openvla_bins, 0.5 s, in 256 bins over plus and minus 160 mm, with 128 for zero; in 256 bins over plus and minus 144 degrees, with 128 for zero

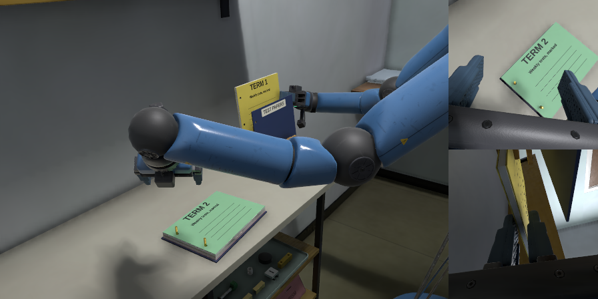R 184 -180 1255, -67 -1 -74, 73 10 -67, 16. L -106 57 774, 0 37 93, 100 0 0, 94. Base. Camera 1336, -5 -91 -41

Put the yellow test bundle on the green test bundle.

128 128 128 128 128 128 1 128 128 128 128 128 128 255 128 128 128
